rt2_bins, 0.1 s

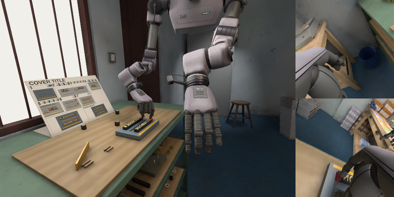R 344 -243 60, 0 0 -100, 47 88 0, 16, tips 15 24 124, 22 68 125, 5 43 74, -11 40 66, -27 38 59. L 622 -38 105, 0 0 -100, -100 0 0, 96, tips 15 12 123, 26 -105 124, 5 -106 125, -16 -106 122, -40 -102 103. Base. Camera 990 -59 292, -95 -25 -21, -24 97 -5

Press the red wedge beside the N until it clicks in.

0 128 128 126 128 128 128 212 128 128 128 128 128 128 128 128 128 128 128 128 128 128 128 128 128 128 128 128 128 0 128 128 128 128 128 128 128 128 128 128 128 128 128 128 128 128 128 128
